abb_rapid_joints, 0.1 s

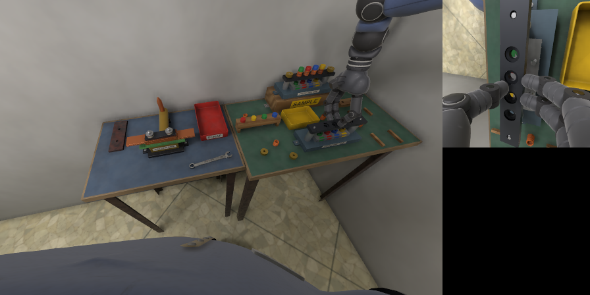R joints 127 32 -134 105 -76 32 123, 695 -287 108, -24 -14 -96, 85 44 -28, 17, tips 0 -23 177, 15 17 176, -15 17 175. Torso joints 548. Base. Camera 127 15 555, 57 16 -80, 27 -96 0
MoveAbsJ [126.7,31.6,-134.0,105.5,-75.6,32.2,123.4], vmax, fine, tool0;
g_MoveTo 17.1;
Set_thumb [0.0,-22.7,177.5];
Set_index [15.2,16.8,175.7];
Set_middle [-15.2,17.1,175.4];
Set_torso [548.4];
Set_base [0.0,0.0,0.0];

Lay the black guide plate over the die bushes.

MoveAbsJ [126.9,31.9,-133.8,105.7,-75.6,32.1,123.6], vmax, fine, tool0;
g_MoveTo 2.5;
Set_thumb [0.0,14.7,157.8];
Set_index [15.2,-8.2,165.8];
Set_middle [-15.2,-3.7,167.3];
Set_base [0.0,-0.1,0.0];
